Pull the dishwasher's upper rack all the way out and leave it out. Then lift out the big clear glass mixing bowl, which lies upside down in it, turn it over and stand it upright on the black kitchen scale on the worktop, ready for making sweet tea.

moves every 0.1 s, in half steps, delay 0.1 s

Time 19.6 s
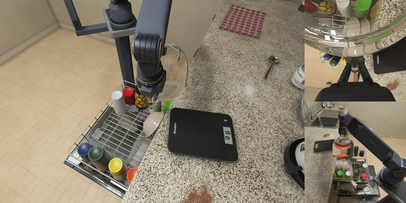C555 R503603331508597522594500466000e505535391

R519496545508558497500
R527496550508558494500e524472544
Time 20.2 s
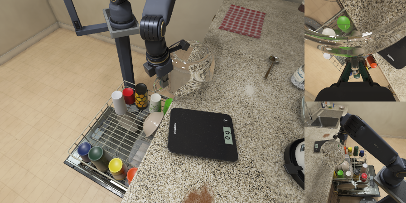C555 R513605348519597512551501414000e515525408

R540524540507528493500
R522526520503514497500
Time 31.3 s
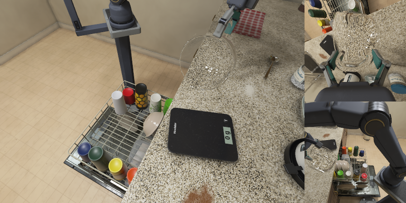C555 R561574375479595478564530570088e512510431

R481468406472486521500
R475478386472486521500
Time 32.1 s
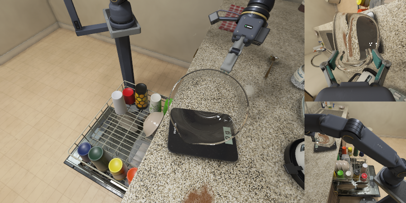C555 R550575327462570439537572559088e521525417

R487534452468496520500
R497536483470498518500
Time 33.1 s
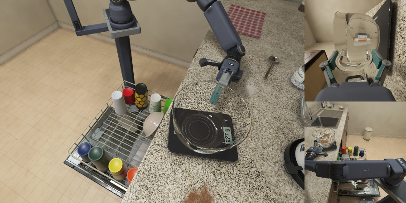C555 R554598329450503413502600503088e539560428

R499516504497500503500e500510494
Re500496497
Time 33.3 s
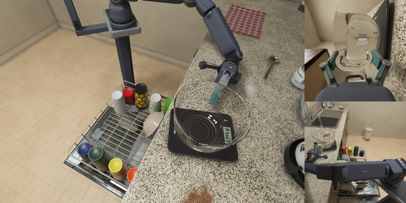C555 R555600330450498413499600498088e540564428

hold
hold
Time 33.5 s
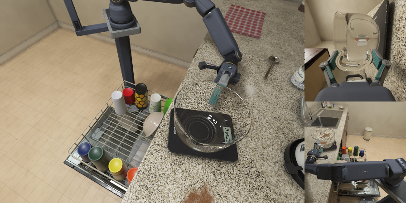C555 R555600330450498413499600498088e540564428

R499504499504502498510
hold
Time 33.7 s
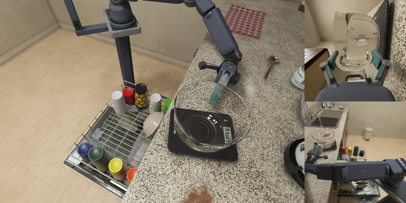C555 R555600330450498413499600498088e540564428

hold
hold
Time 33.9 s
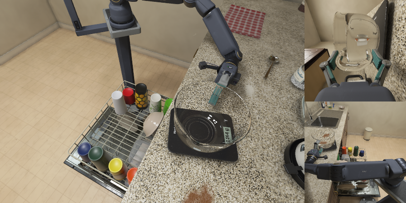C555 R555600330450498414499600498088e540565427

hold
hold
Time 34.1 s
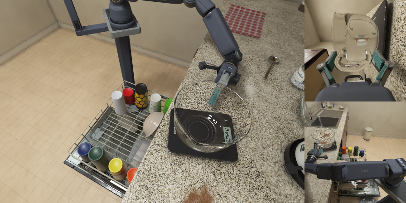C555 R554601330450499414500600500096e540565427

hold
Re497492492
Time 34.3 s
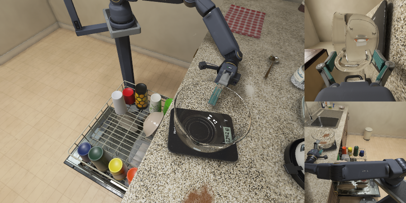C555 R554601330450500414500600500096e539564427

hold
hold
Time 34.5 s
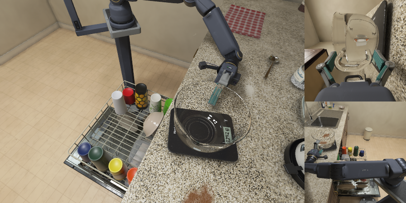C555 R554601330450500414500600500096e539564427

R502500504
R512500522
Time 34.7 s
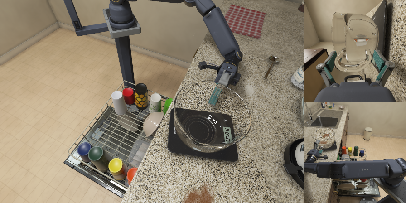C555 R554601330450500414500600500096e539563426

R524500544e502486510
R538494565e500478508
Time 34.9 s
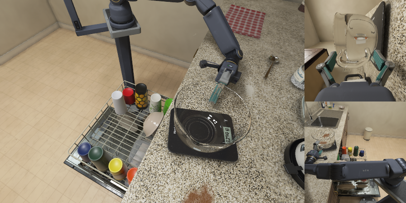C555 R556601333450500414500600500096e539563427

R547482579e500476511
R544458573e496462510
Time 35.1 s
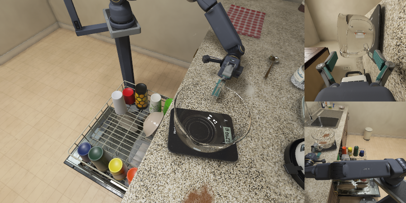C555 R561600341450500414500600500096e539561428

R536436561e493452504
R527436544e492456500
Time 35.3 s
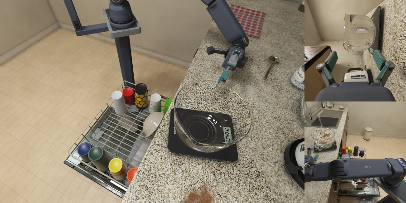C555 R565595349450500414500600500096e539557430

R518450530e493470499
R508472515
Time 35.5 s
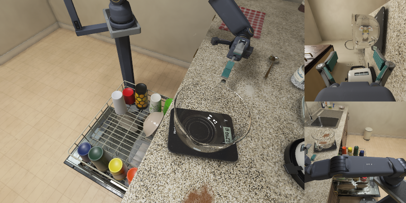C555 R568588354450500414500600500096e538551430

hold
hold
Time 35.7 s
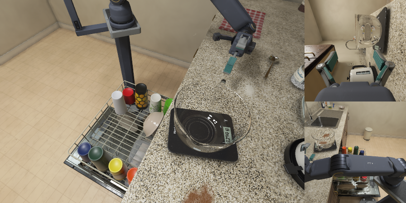C555 R569586355450500414500600500096e538549430

hold
hold
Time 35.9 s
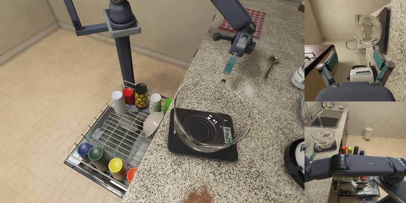C555 R569586355450500414500600500096e538549430

hold
hold
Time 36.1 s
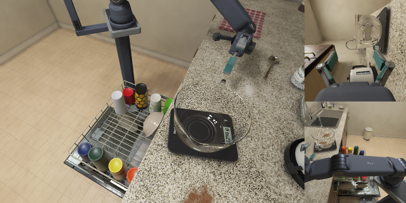C555 R569586355450500414500600500096e538549430

hold
hold
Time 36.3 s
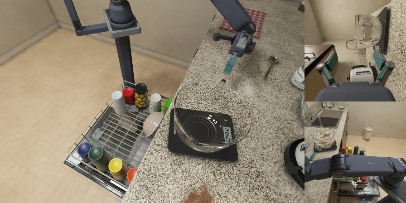C555 R569586355450500414500600500096e538550430

hold
hold
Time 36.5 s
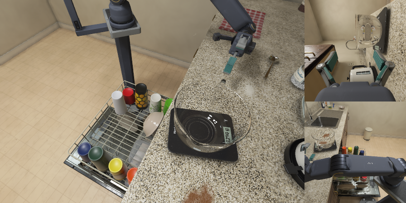C555 R569586355450500414500600500096e538550430

done
